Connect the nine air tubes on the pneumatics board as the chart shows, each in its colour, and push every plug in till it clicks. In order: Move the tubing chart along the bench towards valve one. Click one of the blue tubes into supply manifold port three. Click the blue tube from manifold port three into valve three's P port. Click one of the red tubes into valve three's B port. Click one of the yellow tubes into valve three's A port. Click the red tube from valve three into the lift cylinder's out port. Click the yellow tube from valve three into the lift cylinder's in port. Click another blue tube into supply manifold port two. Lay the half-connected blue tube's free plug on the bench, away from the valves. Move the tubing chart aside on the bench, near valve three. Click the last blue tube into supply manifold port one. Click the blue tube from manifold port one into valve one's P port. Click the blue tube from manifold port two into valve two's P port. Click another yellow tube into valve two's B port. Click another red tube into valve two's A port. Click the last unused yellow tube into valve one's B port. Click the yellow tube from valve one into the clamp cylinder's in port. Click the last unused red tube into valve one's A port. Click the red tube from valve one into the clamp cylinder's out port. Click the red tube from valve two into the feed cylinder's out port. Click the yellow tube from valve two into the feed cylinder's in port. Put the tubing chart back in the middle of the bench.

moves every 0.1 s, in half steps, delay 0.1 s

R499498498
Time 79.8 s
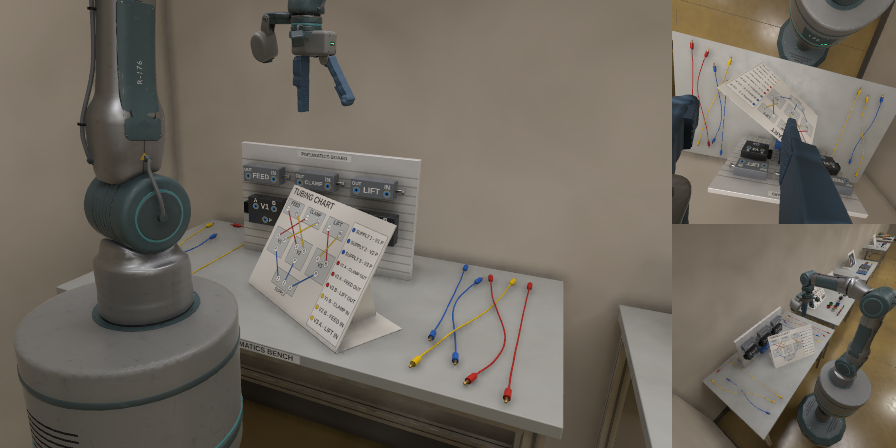C518 R484524520500600500412500547090e424455448

E509509
E528530
E547551
E553557
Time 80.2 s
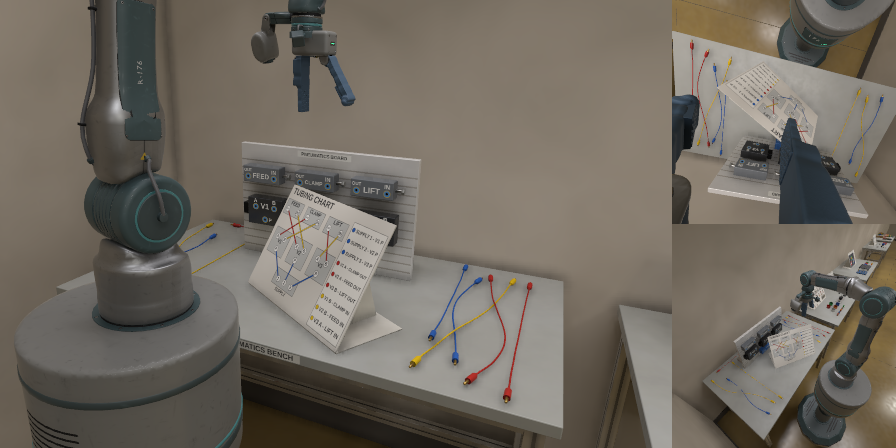C518 R484524520500600500412500547090e424455448

E540543
hold
hold
hold
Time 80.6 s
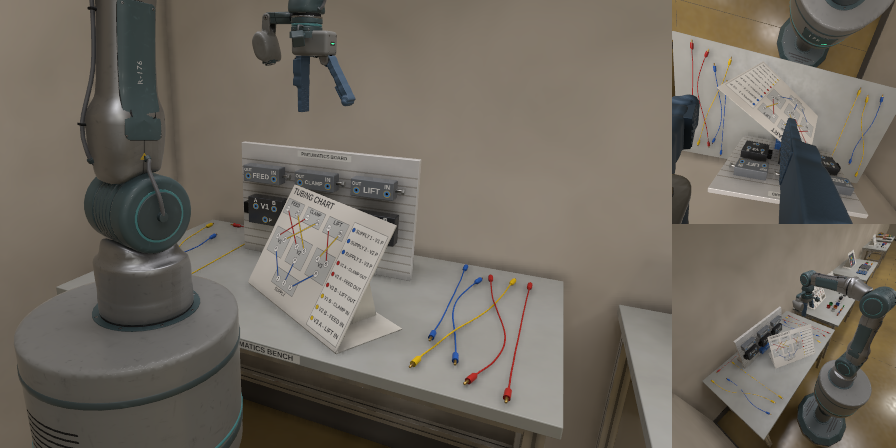C518 R484524520500600500412500547090e424455448

hold
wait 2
R508508511501494502497
R522520524503488505492
R535532538505480509500
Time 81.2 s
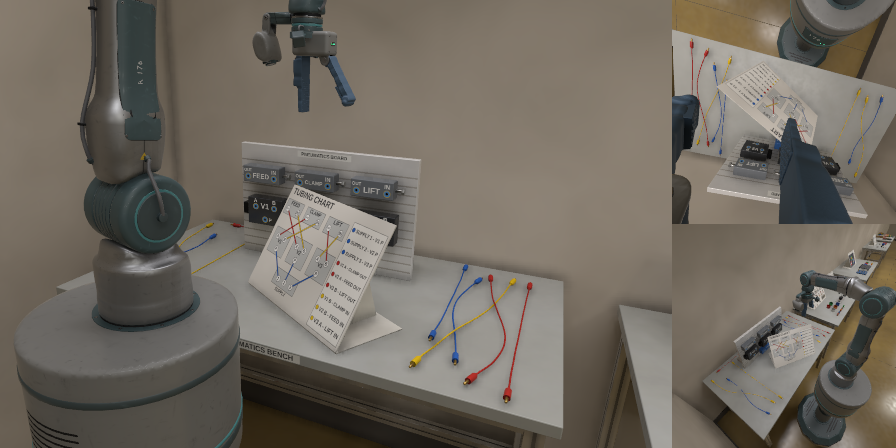C518 R486525522499600500410499544090e427455452

R539538544506472513490
R539542546506466515500
R540546547506462517492
R538548546505458519500
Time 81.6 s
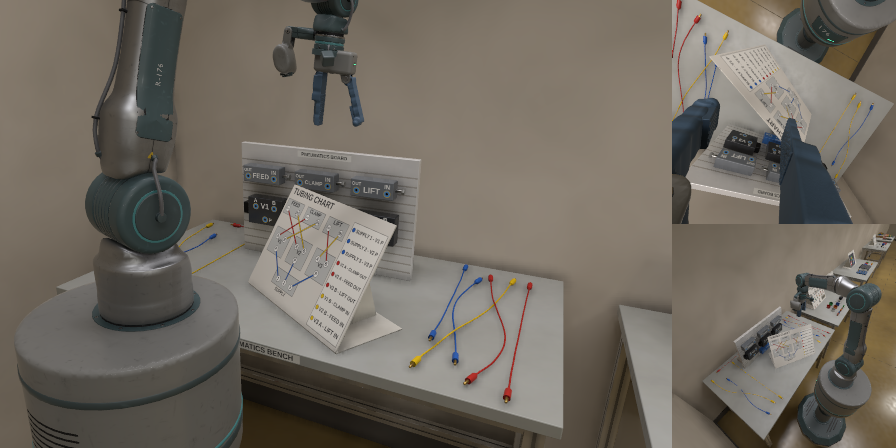C518 R495534532488599503403488523070e440459465

R534548540504458520491
R530548537500458520500
R527548535499456520492
R526550533497456520500
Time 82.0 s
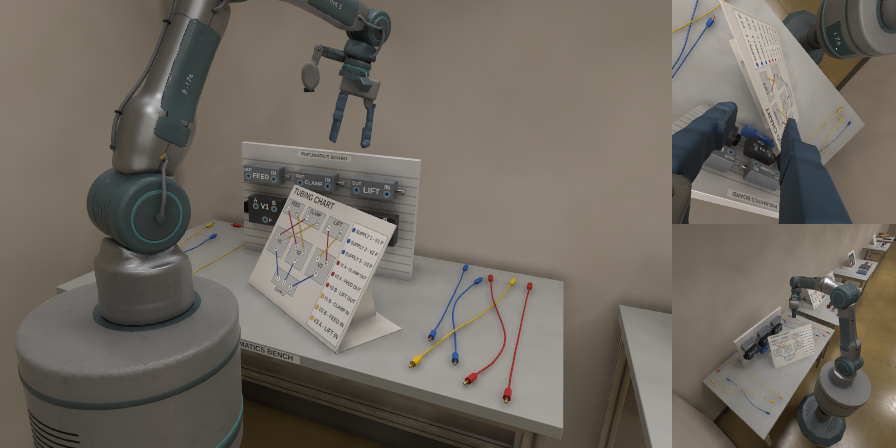C518 R503545542472596497405472491053e457468480

R522552531497456520492
R518554527496458519500
R513556519492460518495
R501556507492464514500
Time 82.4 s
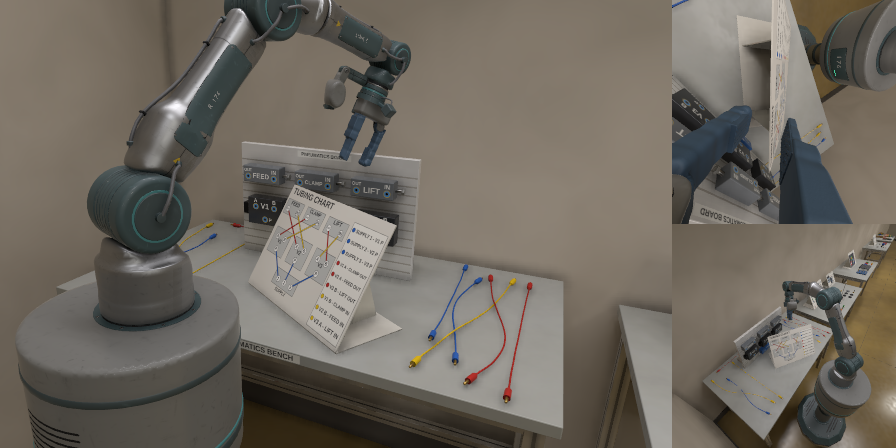C518 R508557548461590482418457462037e470483495

R490552497493472510500
R483544490497486505500
R482536488
R487518491
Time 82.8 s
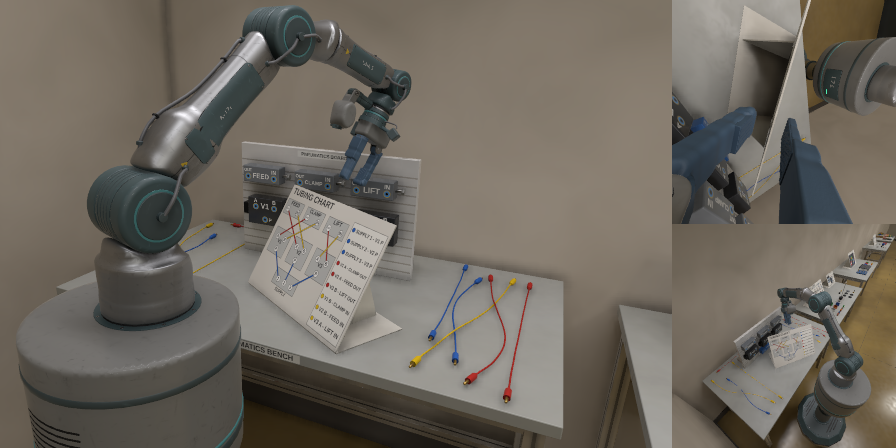C518 R507568548458586472429449451036e471487499

hold
hold
hold
hold
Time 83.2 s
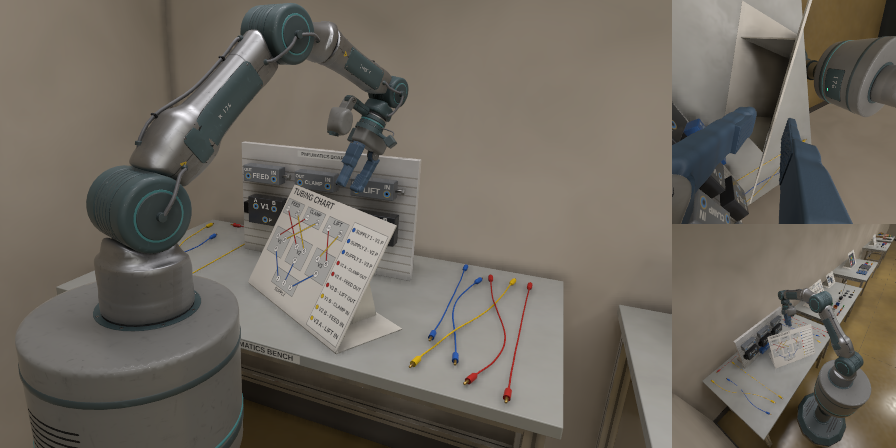C518 R506570547458586472429450451036e471487499

hold
hold
R497496498
hold
R494496498
R496496499
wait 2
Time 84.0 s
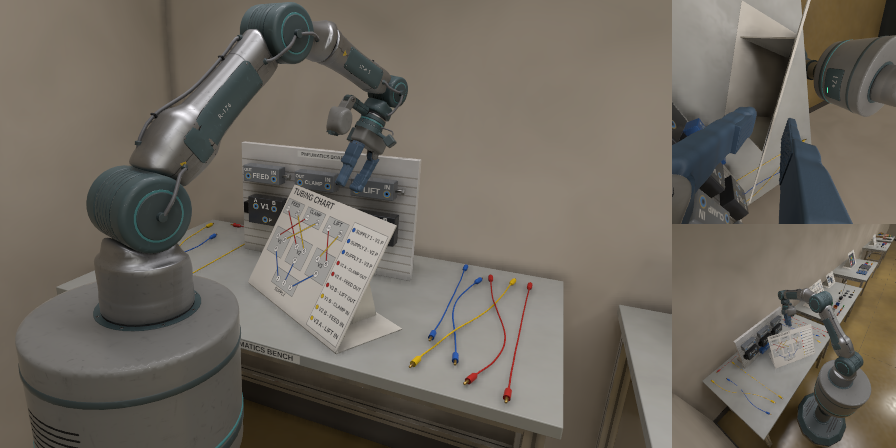C518 R506569547458586472429450451036e471487499

R488520492
R480542487499498497500
R475554483
R474556482
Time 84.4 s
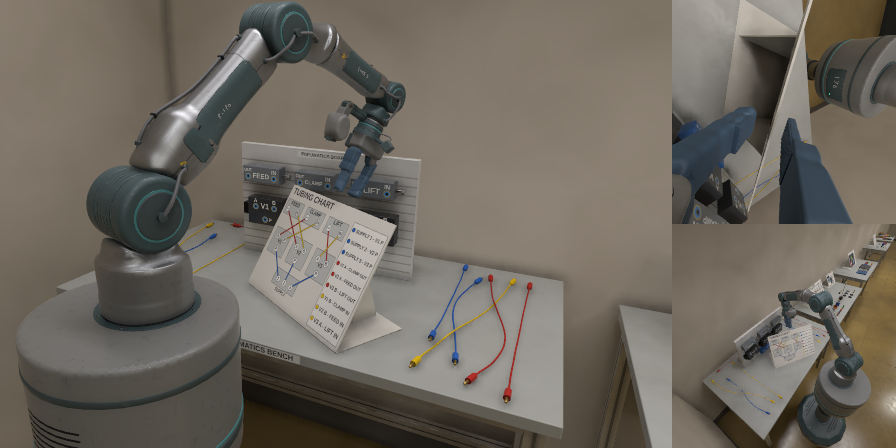C518 R503576546459587472429450450036e470486499

R485550487
R495538497500500500464
R502520501
hold
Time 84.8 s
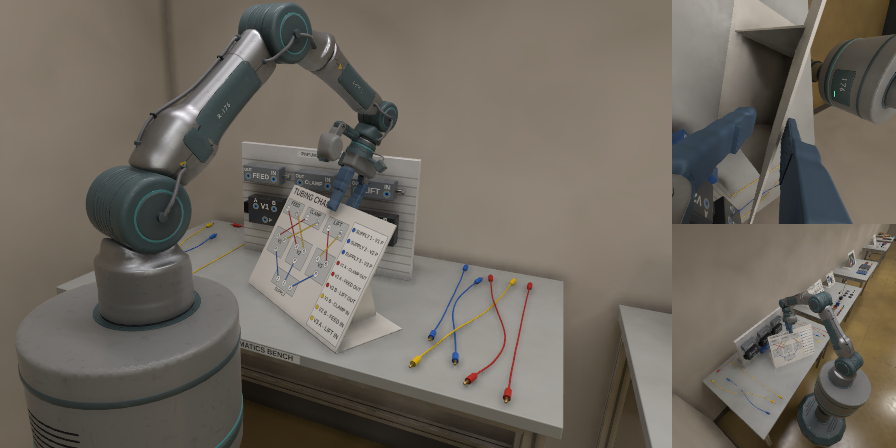C518 R501585544459587471429450451036e470487500

R500500500
hold
hold
hold
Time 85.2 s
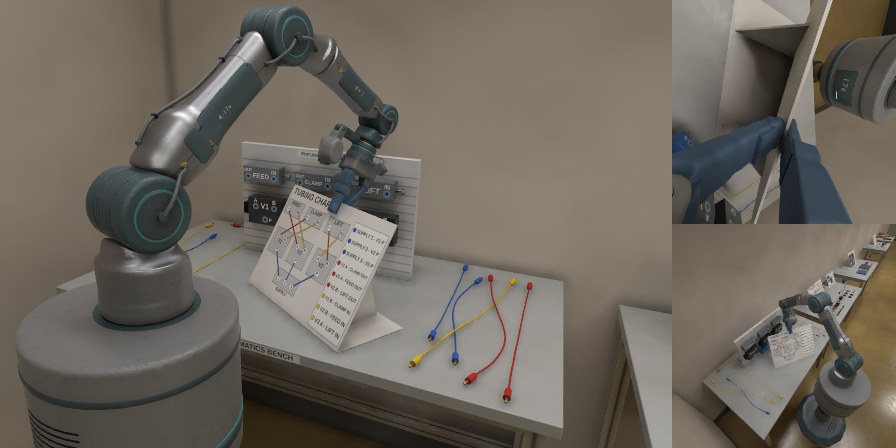C518 R501586544459587471429450451003e471488500

hold
R498484499
R497470498500498500500
R486464495500492500500
R475468494500484500500
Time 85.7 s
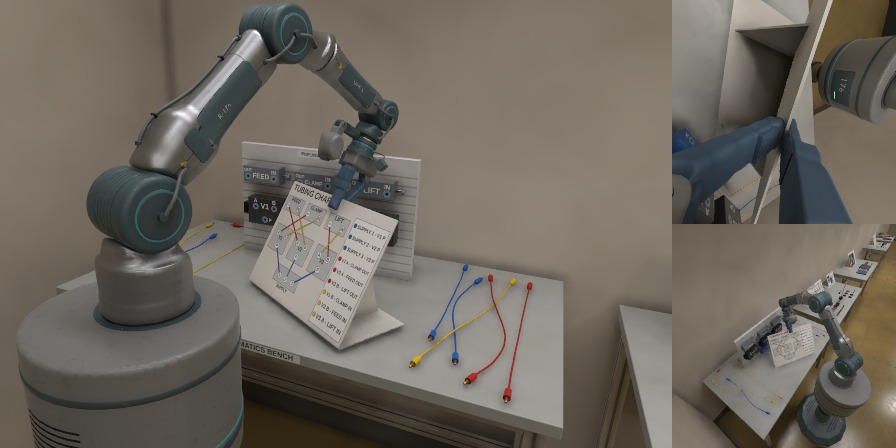C518 R501582544460587470430451449003e469486499

R464478496499478502500
R457486496499472502500
R454492495499470502500
R452494495500468503500
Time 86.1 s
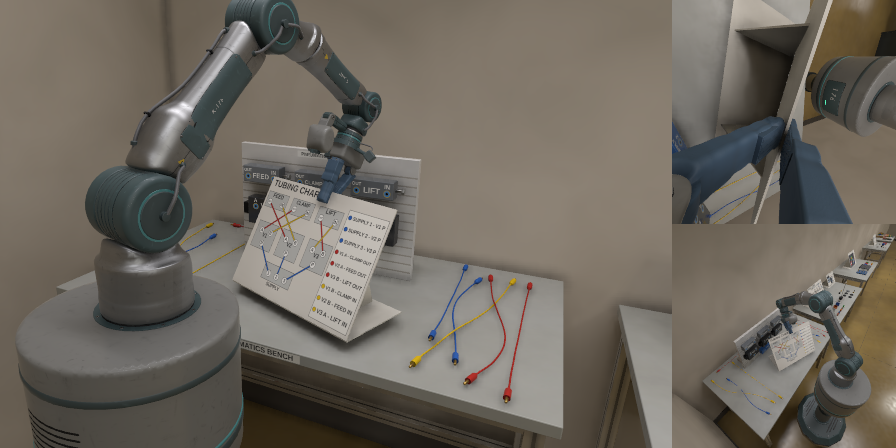C518 R492580543467587463442450436003e462482499

R451496496500468503500
R450496498500468500500
R450496498500468500500
R450496498498468501500
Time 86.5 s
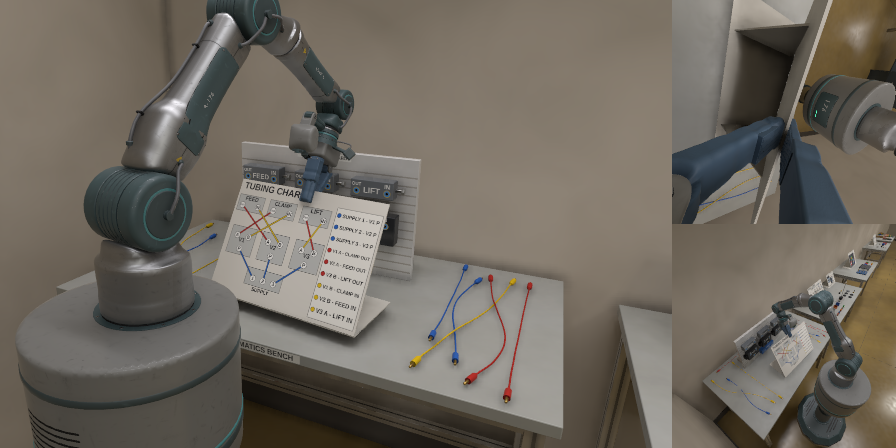C518 R482580543478587456460451423003e453478500

R450496499498468501500
R450496500499468503500
R449494499499468503500
R450494500501468502500
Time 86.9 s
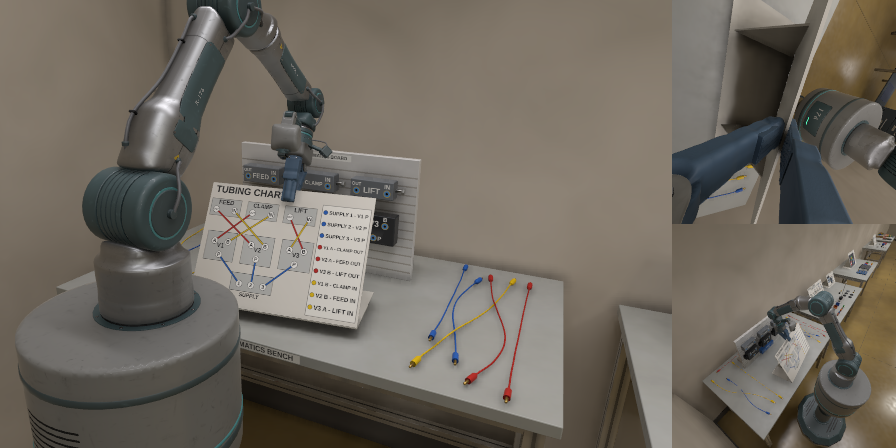C518 R471579543489587451481450415003e445475500

R449496501500468502500
R452496502498470500500
R450496503498470500500
R450496504500468502500
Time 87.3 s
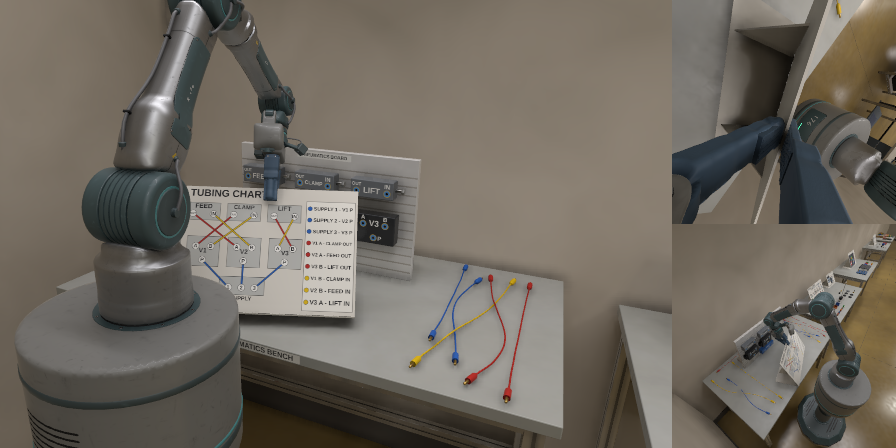C518 R460579544502587450502450413003e436473500

R450496503500468502500
R451496504500468500500
R453496505498468500500
R454496506498468502500
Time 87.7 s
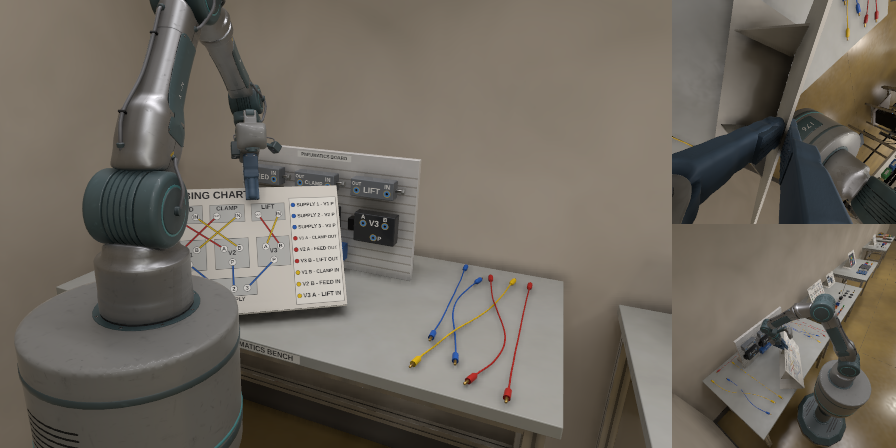C518 R449579546515587452524450417003e428471499

R452496507499468502500
R452496508499468502500
R454496510500468500500
R453498512500470500500
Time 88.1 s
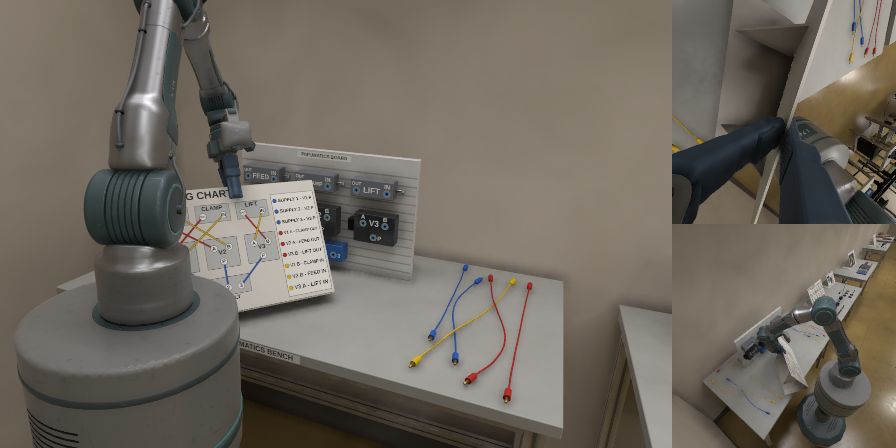C518 R439579548526587457545450426003e421470498

R455496513500468500500
R457496514499468502500
R456496517499468502500
R457496521500468500500
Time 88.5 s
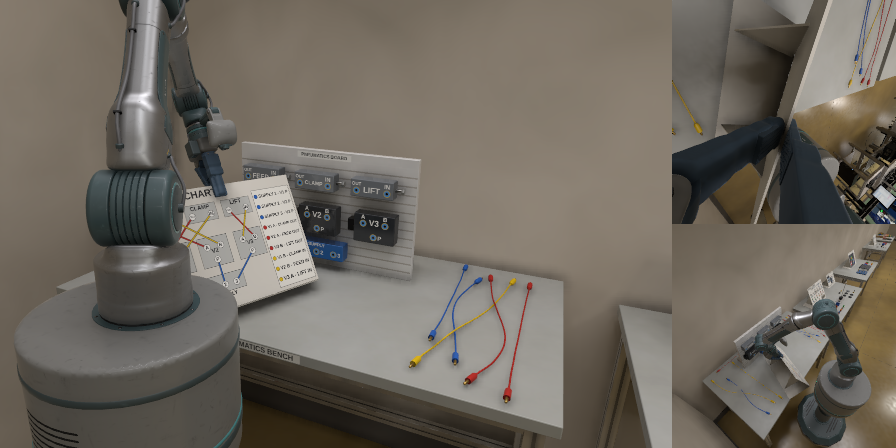C518 R429579552535587465562450439003e414470497

R457496525500468500500
R458498528500470500500
R465500530500472500500
R470504530500474500500
